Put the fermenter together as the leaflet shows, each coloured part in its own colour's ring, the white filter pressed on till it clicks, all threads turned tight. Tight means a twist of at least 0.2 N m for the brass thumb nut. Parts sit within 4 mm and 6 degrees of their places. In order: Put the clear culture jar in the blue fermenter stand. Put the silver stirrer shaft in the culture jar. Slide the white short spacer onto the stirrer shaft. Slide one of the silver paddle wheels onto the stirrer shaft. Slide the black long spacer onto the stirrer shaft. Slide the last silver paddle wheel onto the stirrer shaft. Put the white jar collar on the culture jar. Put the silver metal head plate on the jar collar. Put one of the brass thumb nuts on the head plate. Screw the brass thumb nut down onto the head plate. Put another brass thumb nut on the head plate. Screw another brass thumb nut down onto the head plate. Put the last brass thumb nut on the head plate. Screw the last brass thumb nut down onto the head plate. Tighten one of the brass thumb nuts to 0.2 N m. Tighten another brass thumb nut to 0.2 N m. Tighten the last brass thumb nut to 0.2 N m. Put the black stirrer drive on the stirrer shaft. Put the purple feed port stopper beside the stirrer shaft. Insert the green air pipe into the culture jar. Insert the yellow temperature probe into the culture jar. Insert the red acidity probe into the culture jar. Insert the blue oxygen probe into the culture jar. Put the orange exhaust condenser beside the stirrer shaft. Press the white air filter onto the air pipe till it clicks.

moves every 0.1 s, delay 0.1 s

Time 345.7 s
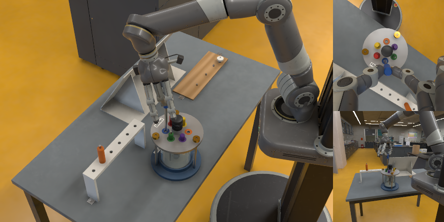C546 R497765525528596492497492400012t500480675i530605672m500515677r470595676e573674532

R500505500
hold
hold
R500517500
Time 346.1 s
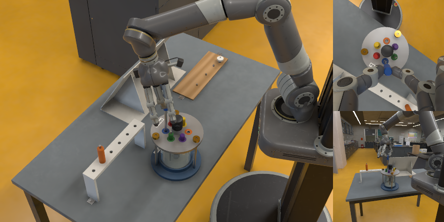C546 R497767525528596492497492400012t500480675i530605672m500515677r470595676e573674532

R500536500
R500544499
R500543499
R500538500e488507494
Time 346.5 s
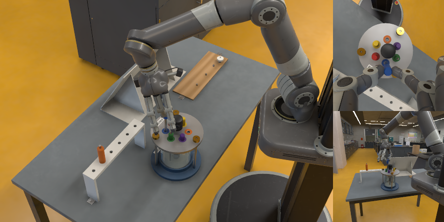C546 R496780525528596492497492400012t500480675i530605672m500515677r470595676e569676532

R500531500
R500522499
R500514500
R501506500500500501500
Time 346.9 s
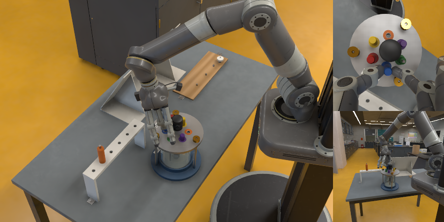C546 R496794525528596492497492400012t500480675i530605672m500515677r470595676e563679530

hold
R500499500
hold
hold
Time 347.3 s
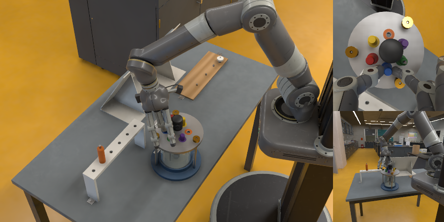C546 R497796525527596492497492400012t500480675i530605672m500515677r470595676e563680530

hold
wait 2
R500500500t500505498i500501499m500492497
Rt500499500i500501500m500499500
Rt500499500i500501500m500501500
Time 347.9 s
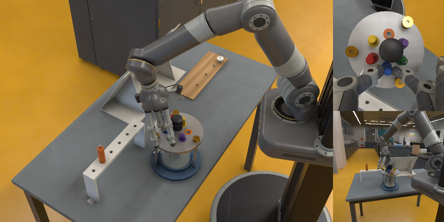C546 R496796525527596492497492400012t500480675i530605672m500515677r470595676e563680530

Rt500498500m500503500
Rt500497500m500504500
Rt500496500i500501499m500505500r500502499
Ri500504497r500505497
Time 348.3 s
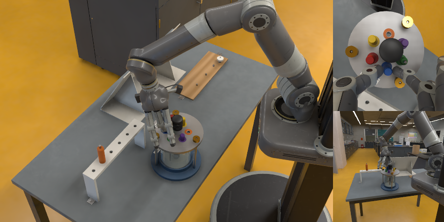C546 R496796525527596492497492400018t500477675i530605672m500519678r470595676e563680530

Ri500507495m500503500r500515492
Ri500515490m500502500r500517490
Ri500513491m500502500r500520487
Ri500517487r500515489
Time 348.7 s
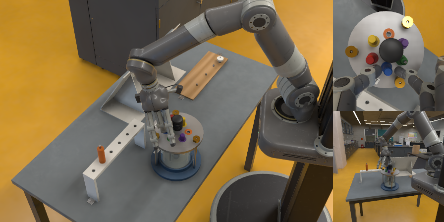C546 R496796525527596492497492400025t500474676i530607671m500523678r470608669e563680530

Ri500510492
Ri500508493r500505496
hold
Ri500503497
